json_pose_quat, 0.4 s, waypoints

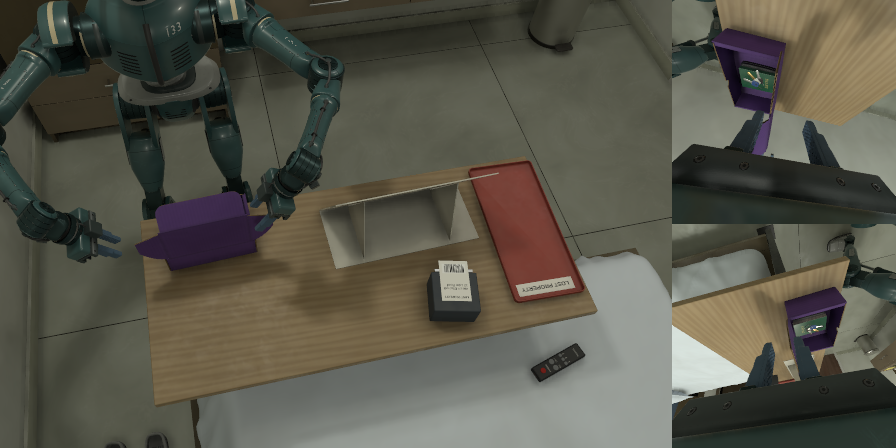R 573 -165 1009, -4 52 -85, -100 0 4, 28. L 577 178 1040, -2 -54 -84, 100 0 -3, 55. Base. Camera 1333 138 2283, -48 15 -86, 24 97 4
{"right": {"position": [0.573, -0.165, 1.009], "rotation": [0.177, -0.678, 0.684, 0.205], "gripper": 0.028}, "left": {"position": [0.577, 0.178, 1.040], "rotation": [0.187, 0.674, 0.683, -0.207], "gripper": 0.055}, "base": [0.000, 0.000, 0.000]}

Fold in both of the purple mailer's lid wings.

{"right": {"position": [0.567, -0.136, 1.012], "rotation": [0.174, -0.681, 0.680, 0.209]}, "left": {"position": [0.565, 0.200, 1.027], "rotation": [0.167, 0.675, 0.693, -0.190]}}
